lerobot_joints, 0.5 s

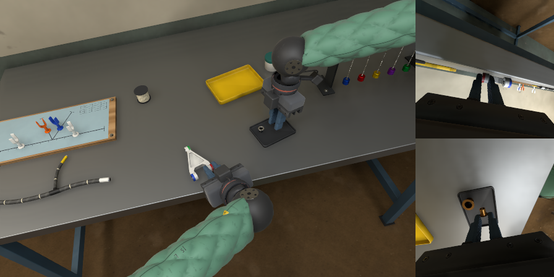R joints -47 116 38 111 106 -67 -34, 703 -448 49, 4 11 -99, -93 36 0, 16. L joints 91 11 -106 108 18 -71 98, 768 -239 18, 84 -33 -44, 36 93 0, 14. Torso joints 552. Camera 455 41 670, 46 -42 -78, -76 -64 -11
{"right_j1.pos": -46.9, "right_j2.pos": 115.6, "right_j3.pos": 37.5, "right_j4.pos": 110.7, "right_j5.pos": 105.9, "right_j6.pos": -66.9, "right_j7.pos": -33.7, "right_grip.pos": 14, "left_j1.pos": 90.8, "left_j2.pos": 11.4, "left_j3.pos": -105.8, "left_j4.pos": 108.0, "left_j5.pos": 18.0, "left_j6.pos": -71.0, "left_j7.pos": 98.0, "left_grip.pos": 13, "t1.pos": 552.0}

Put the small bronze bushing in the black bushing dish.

{"right_j1.pos": -48.4, "right_j2.pos": 115.8, "right_j3.pos": 36.8, "right_j4.pos": 110.6, "right_j5.pos": 104.9, "right_j6.pos": -64.9, "right_j7.pos": -33.7, "right_grip.pos": 9, "left_j1.pos": 90.8, "left_j2.pos": 11.4, "left_j3.pos": -105.8, "left_j4.pos": 108.0, "left_j5.pos": 18.0, "left_j6.pos": -71.1, "left_j7.pos": 98.0, "left_grip.pos": 0, "t1.pos": 552.0}
